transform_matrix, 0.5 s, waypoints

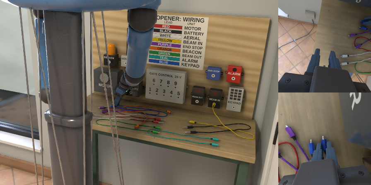R 553 104 18, 1 39 -92, 100 -2 0, 13. L 367 312 185, 39 0 -92, 0 -100 0, 26. Base. Camera -986 -597 699, 89 32 -34, 35 -94 3
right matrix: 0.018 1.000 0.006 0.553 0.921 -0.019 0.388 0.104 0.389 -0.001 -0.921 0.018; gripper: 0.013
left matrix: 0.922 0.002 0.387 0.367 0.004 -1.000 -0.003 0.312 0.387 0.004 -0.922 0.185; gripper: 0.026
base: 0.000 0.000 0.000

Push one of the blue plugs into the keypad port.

right matrix: 0.057 0.998 0.024 0.520 0.920 -0.062 0.387 0.094 0.388 -0.001 -0.922 0.063; gripper: 0.000
left matrix: 0.922 0.002 0.387 0.366 0.004 -1.000 -0.003 0.312 0.387 0.004 -0.922 0.185
